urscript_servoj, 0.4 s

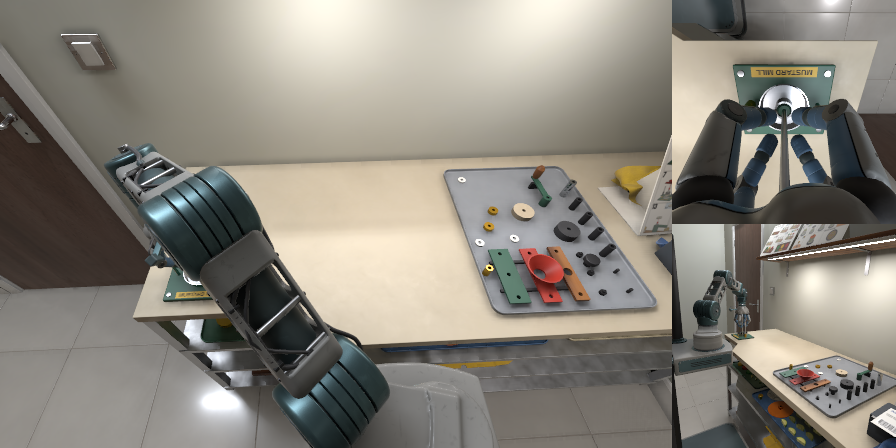R joints -76 33 38 79 1 62 -3, 442 475 99, 2 0 -100, 71 71 1, 33, tips 0 -26 157, 26 0 156, 0 26 156, -25 0 157. Torso joints 584. Base. Head -3 52. Camera 15 160 730, 62 -3 -78, -5 -100 0
servoj([-1.3263, 0.5728, 0.6631, 1.3863, 0.0252, 1.0780, -0.0554])
rq_move(203)
set_thumb([0.000, -0.026, 0.157])
set_index([0.026, 0.000, 0.156])
set_middle([0.000, 0.026, 0.156])
set_ring([-0.025, 0.000, 0.157])
set_torso([0.584])
set_base([0.000, 0.000, 0.0000])
set_head([-0.0501, 0.8994])

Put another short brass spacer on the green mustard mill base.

servoj([-1.3253, 0.5715, 0.6600, 1.3842, 0.0255, 1.0832, -0.0553])
rq_move(196)
set_thumb([0.000, -0.028, 0.158])
set_index([0.028, 0.000, 0.157])
set_middle([0.000, 0.028, 0.157])
set_ring([-0.028, 0.000, 0.157])
set_base([0.000, 0.000, 0.0003])
set_head([-0.0486, 0.8997])
